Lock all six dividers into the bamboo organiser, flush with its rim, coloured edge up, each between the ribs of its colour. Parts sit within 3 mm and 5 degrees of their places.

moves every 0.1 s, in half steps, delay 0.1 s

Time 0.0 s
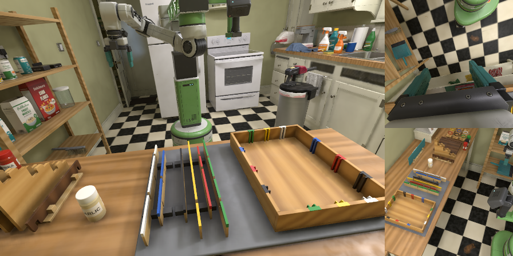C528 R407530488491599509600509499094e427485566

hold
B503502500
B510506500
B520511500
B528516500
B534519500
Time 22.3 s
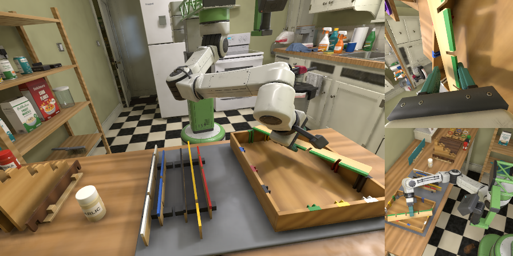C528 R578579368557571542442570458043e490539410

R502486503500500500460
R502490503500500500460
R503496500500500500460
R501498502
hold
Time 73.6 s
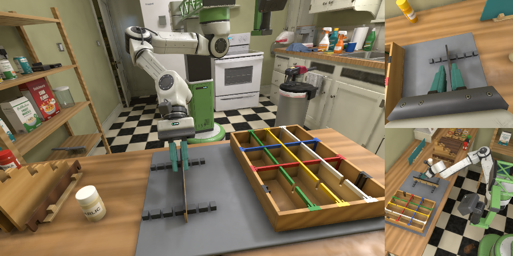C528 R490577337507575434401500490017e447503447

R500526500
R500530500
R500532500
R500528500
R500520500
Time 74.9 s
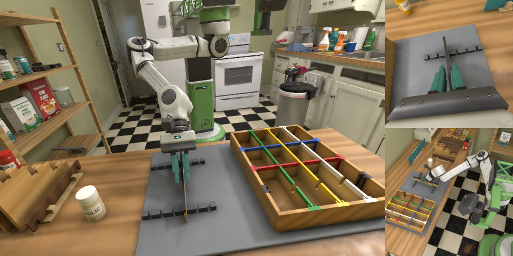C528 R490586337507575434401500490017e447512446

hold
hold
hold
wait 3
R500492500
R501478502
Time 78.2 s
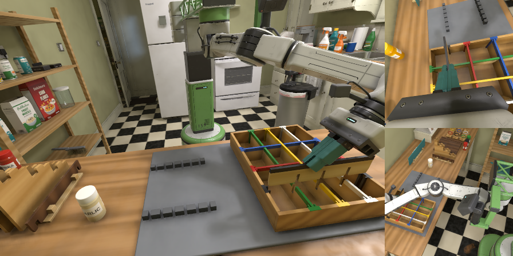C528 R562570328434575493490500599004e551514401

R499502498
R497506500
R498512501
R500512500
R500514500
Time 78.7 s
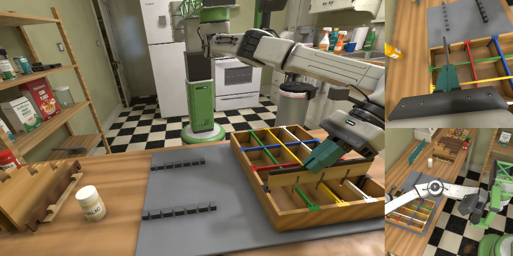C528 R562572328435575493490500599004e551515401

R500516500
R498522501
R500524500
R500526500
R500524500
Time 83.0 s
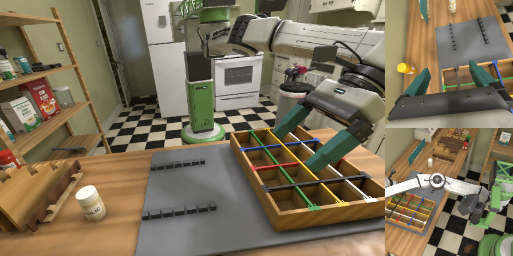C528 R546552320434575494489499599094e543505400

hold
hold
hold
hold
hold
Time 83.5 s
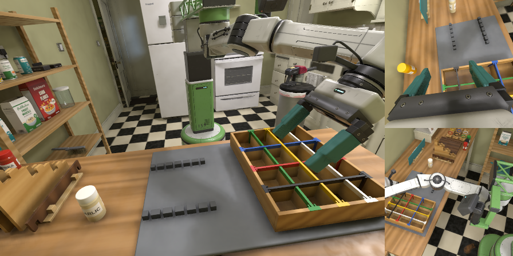C528 R546552320434575494489499599094e543505400

done
